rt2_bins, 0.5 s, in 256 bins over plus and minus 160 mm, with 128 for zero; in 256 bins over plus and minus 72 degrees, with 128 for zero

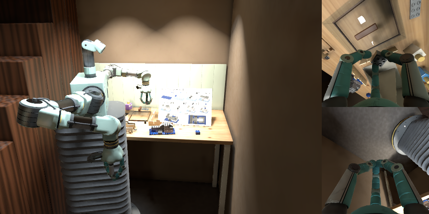R 149 -517 170, 1 -1 -100, 14 99 -1, 0, tips 0 -7 146, 7 5 146, -6 5 147. L 378 549 134, 0 0 -100, 21 98 0, 30, tips 0 24 146, 17 -9 145, -23 -13 147. Base. Camera 226 -1427 810, 13 93 -34, 99 -14 -1

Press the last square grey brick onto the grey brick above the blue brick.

0 128 128 128 128 128 128 255 128 128 128 128 128 128 128 128 128 141 18 128 128 128 107 228 128 128 128 128 128 128 128 128 128 128 128 128
